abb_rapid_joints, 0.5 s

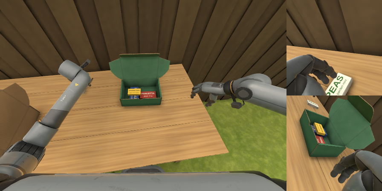R joints -15 96 -3 129 95 -33 -16, 456 -302 153, 3 4 -100, 70 71 5, 63, tips 17 7 124, 27 87 125, 6 87 125, -16 87 121. L joints 17 38 -17 97 8 -82 84, 629 371 118, 20 -14 -97, -54 -84 1, 83, tips 17 3 123, 28 -96 125, 6 -96 124, -17 -96 121. Torso joints 674. Base. Head -1 53. Camera 124 -1 640, 60 -1 -80, -1 -100 0
T_ROB_R: MoveAbsJ [-15.5,96.4,-3.3,129.3,94.9,-32.5,-16.0], vmax, fine, tool0;
T_ROB_R: g_MoveTo 63.2;
T_ROB_R: Set_thumb [16.8,7.0,123.8];
T_ROB_R: Set_index [27.2,86.6,124.7];
T_ROB_R: Set_middle [5.6,86.9,124.9];
T_ROB_R: Set_ring [-16.1,86.6,121.1];
T_ROB_L: MoveAbsJ [17.5,37.8,-17.0,97.2,7.9,-82.0,84.5], vmax, fine, tool0;
T_ROB_L: g_MoveTo 82.7;
T_ROB_L: Set_thumb [16.5,3.3,123.1];
T_ROB_L: Set_index [28.1,-95.9,124.8];
T_ROB_L: Set_middle [5.6,-96.0,124.1];
T_ROB_L: Set_ring [-17.0,-96.4,121.2];
Set_torso [674.4];
Set_base [0.0,0.0,0.0];
Set_head [-0.6,53.3];

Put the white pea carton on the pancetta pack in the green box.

T_ROB_R: MoveAbsJ [-15.4,96.3,-3.4,129.2,94.9,-32.6,-16.0], vmax, fine, tool0;
T_ROB_R: g_MoveTo 63.7;
T_ROB_R: Set_thumb [16.9,6.5,123.8];
T_ROB_R: Set_index [27.1,86.9,124.7];
T_ROB_R: Set_middle [5.6,86.7,124.8];
T_ROB_R: Set_ring [-16.2,86.4,121.1];
T_ROB_L: MoveAbsJ [26.9,33.5,-18.4,80.9,1.0,-88.6,99.6], vmax, fine, tool0;
T_ROB_L: g_MoveTo 83.0;
T_ROB_L: Set_thumb [16.4,3.2,123.0];
T_ROB_L: Set_index [28.2,-96.2,124.7];
T_ROB_L: Set_middle [5.6,-95.8,124.1];
T_ROB_L: Set_ring [-17.2,-96.2,121.3];
